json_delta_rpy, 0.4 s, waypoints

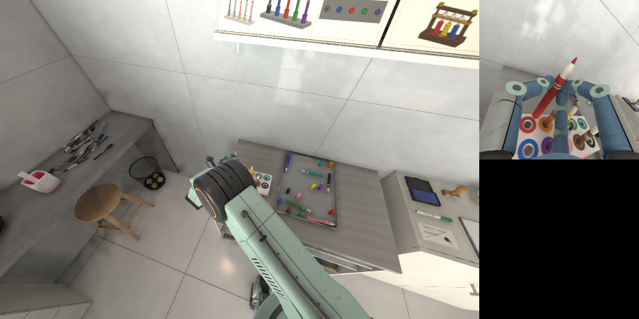R 483 396 185, 95 -31 -1, -31 -95 1, 8, tips 0 -15 147, 6 9 143, -6 9 143. Base. Camera 41 232 787, 58 19 -79, 31 -95 0

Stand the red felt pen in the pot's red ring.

{"arm": {"position": {"x": 4.2, "y": 0.5, "z": -30.6}, "rotation": {"roll": 0.0, "pitch": 0.2, "yaw": 0.1}, "grip": 0.00, "thumb": {"thumb_x": 0.0, "thumb_y": 18.9, "thumb_z": -10.5}, "index": {"index_x": -11.2, "index_y": -11.1, "index_z": -8.7}, "middle": {"middle_x": 11.3, "middle_y": -11.0, "middle_z": -8.8}}, "base": {"forward": -0.1, "left": -0.1, "turn_left": 0.0}}
